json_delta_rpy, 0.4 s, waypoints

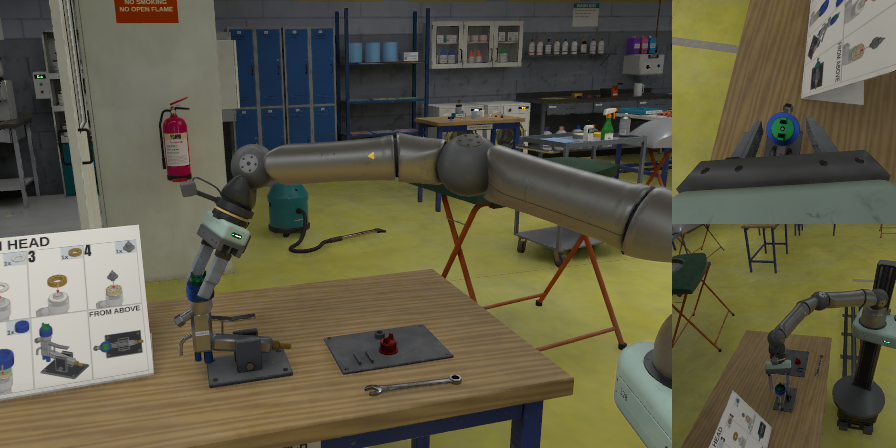R 780 -224 1023, 42 26 -87, 53 -85 0, 62. Base. Camera 490 719 1383, 5 -96 -26, -100 -5 -2

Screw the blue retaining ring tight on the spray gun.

{"arm": {"position": {"x": -0.2, "y": 1.4, "z": -1.1}, "rotation": {"roll": 0.2, "pitch": 0.0, "yaw": 15.1}, "grip": 0.20}, "base": {"forward": 0.1, "left": 0.0, "turn_left": 0.0}}
